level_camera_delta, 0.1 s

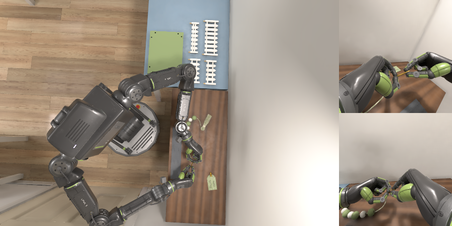R 119 1123 -180, 40 62 68, 92 -28 -29, 0, tips 15 39 125, 16 55 125, 6 44 68, -10 42 60, -21 40 55. L 137 1157 -157, -12 47 -87, -94 22 24, 0, tips 18 -38 105, 19 -51 107, 7 -45 63, -10 -42 56, -22 -42 50. Base. Camera 1263, 0 99 11, 100 0 0

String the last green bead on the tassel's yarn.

R498499501t501504498i500495498m500500500r500500500l500500501 L499499500t501493496i502507495m500500500r499499499l500500500 B513502527
